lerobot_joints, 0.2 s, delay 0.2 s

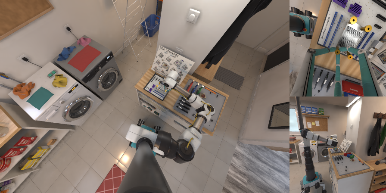R joints 69 28 -77 108 73 -98 95, 537 -33 81, 0 0 -100, 95 -31 0, 14, tips 0 -13 199, 10 6 199, -12 8 199. Torso joints 423. Base. Camera 38 15 1063, 33 14 -93, 37 -93 0
{"j1.pos": 69.4, "j2.pos": 27.6, "j3.pos": -76.9, "j4.pos": 107.7, "j5.pos": 72.7, "j6.pos": -98.2, "j7.pos": 94.9, "grip.pos": 8, "thumb_x.pos": 0.0, "thumb_y.pos": -13.3, "thumb_z.pos": 198.7, "index_x.pos": 10.0, "index_y.pos": 6.3, "index_z.pos": 198.8, "middle_x.pos": -12.1, "middle_y.pos": 7.9, "middle_z.pos": 198.6, "t1.pos": 423.5, "forward.pos": 0.0, "left.pos": 0.0, "turn_left.pos": 0.0}

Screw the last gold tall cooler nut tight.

{"j1.pos": 65.0, "j2.pos": 26.3, "j3.pos": -71.5, "j4.pos": 107.9, "j5.pos": 69.6, "j6.pos": -102.5, "j7.pos": 147.7, "grip.pos": 1, "thumb_x.pos": 0.0, "thumb_y.pos": -14.3, "thumb_z.pos": 198.6, "index_x.pos": 10.5, "index_y.pos": 7.3, "index_z.pos": 198.9, "middle_x.pos": -13.1, "middle_y.pos": 8.0, "middle_z.pos": 198.6, "t1.pos": 423.4, "forward.pos": -0.2, "left.pos": 0.0, "turn_left.pos": 0.0}
